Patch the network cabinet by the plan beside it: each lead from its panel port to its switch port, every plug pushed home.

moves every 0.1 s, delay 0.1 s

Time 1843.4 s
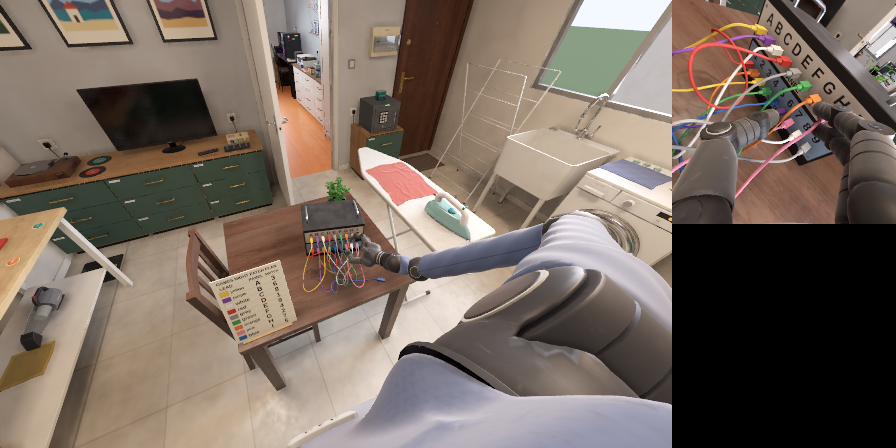C543 R514716437436541565547454576043t500482676i515547678m485549677e643604352

R498497502m500503502
R497497503m500502502
R497498503m500502502
hold
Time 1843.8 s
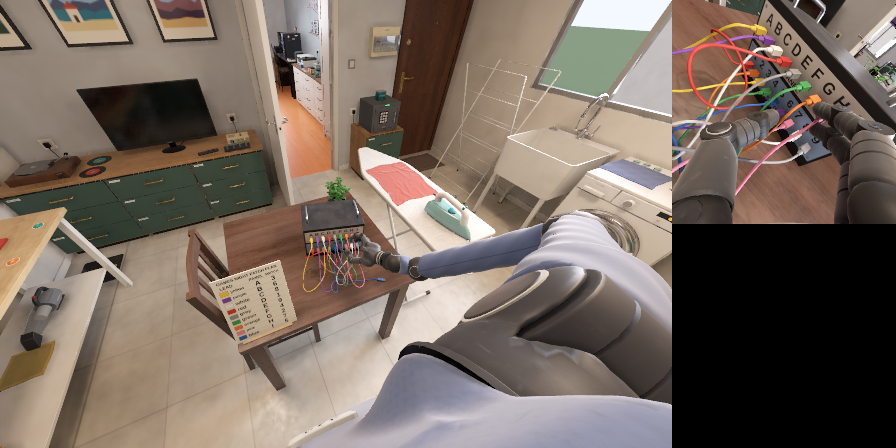C543 R514716437436541565547454576041t500482676i515547678m485545679e643605352

R498499503m500506501
R499499504m500509500
R500497504m500513498
R500496504m500513498
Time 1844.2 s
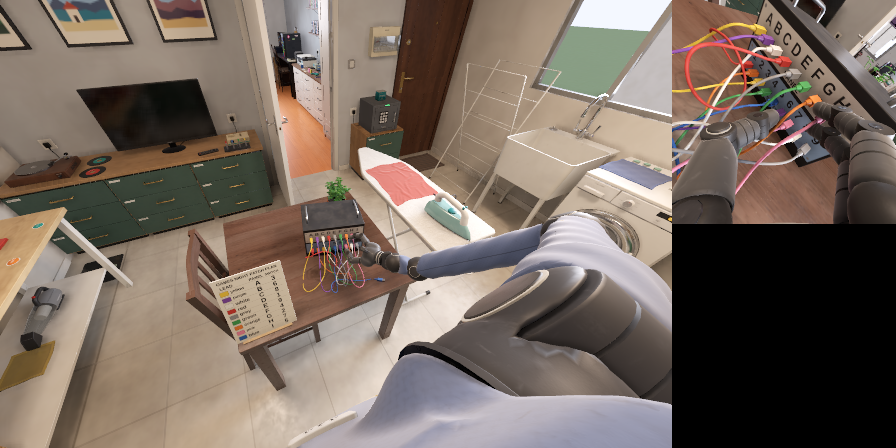C543 R514717438436541565547454576040t500482676i515547678m485542679e642605352

R499496503m500514499
R498496503m500518500
R498497503
R498498504i500499501m500516501
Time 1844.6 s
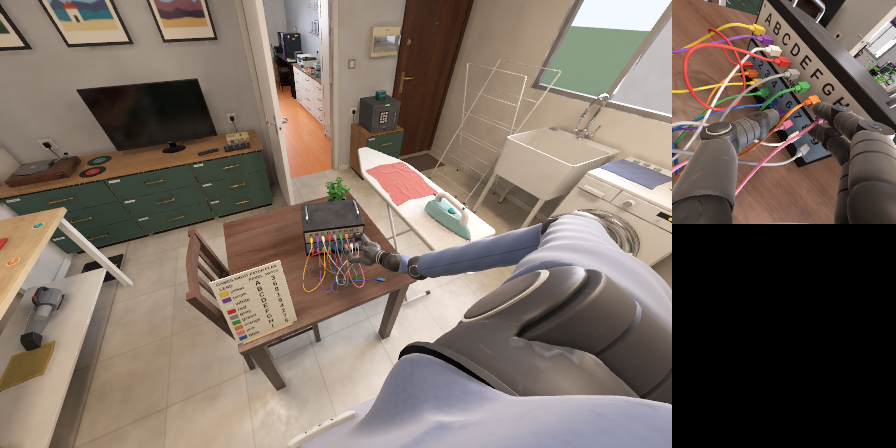C543 R514716438436541565547454576041t500482676i515547678m485544676e642605352

Rm500514501
Rm500511502
Ri500500499m500509502
Ri500501499m500507502
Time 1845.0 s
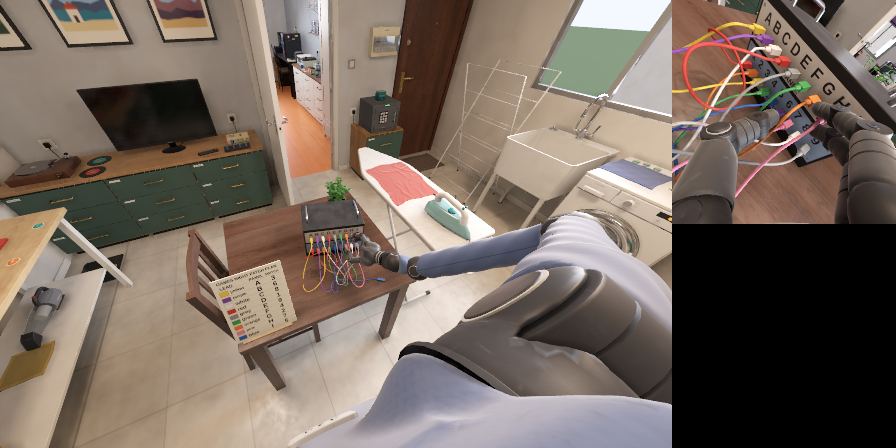C543 R514717438436541565547455576040t500482676i515546679m485544676e642605352

Ri500502498m500507502
Ri500502500
hold
R499498504i500500501m500510502
